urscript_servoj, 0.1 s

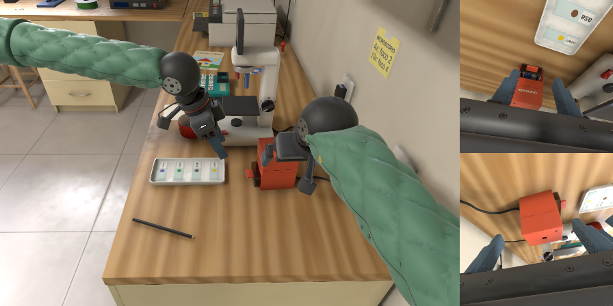R joints 86 37 -85 94 -98 59 -170, 919 -52 148, 37 42 -83, -75 67 1, 110. L joints 95 42 -98 100 84 -62 21, 867 118 123, 31 -27 -91, 64 77 -1, 54. Torso joints 542. Camera 451 -296 583, 57 52 -64, 69 -72 2
servoj([1.5075, 0.6402, -1.4852, 1.6321, -1.7147, 1.0275, -2.9711]) # right
rq_move(0) # right
servoj([1.6544, 0.7306, -1.7022, 1.7522, 1.4664, -1.0789, 0.3655]) # left
rq_move(129) # left
set_torso([0.542])

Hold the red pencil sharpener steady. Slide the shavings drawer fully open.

servoj([1.5184, 0.6165, -1.5170, 1.6092, -1.7154, 0.9822, -2.9813]) # right
servoj([1.6370, 0.7007, -1.7054, 1.7221, 1.4443, -1.0549, 0.3599]) # left
set_torso([0.539])
